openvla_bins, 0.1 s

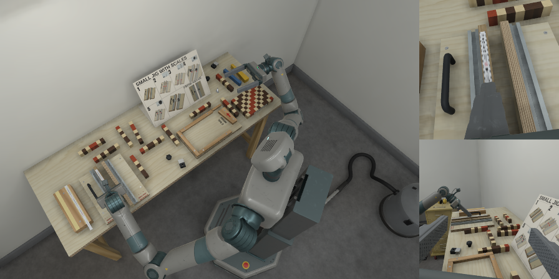R 122 -298 1490, -89 42 -17, -44 -69 57, 128. L -518 249 1457, -43 -9 90, 78 -54 32, 0. Base. Camera 1472, 2 -47 -88

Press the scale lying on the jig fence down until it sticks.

128 128 128 128 128 128 255 127 128 119 128 128 128 64 128 128 128
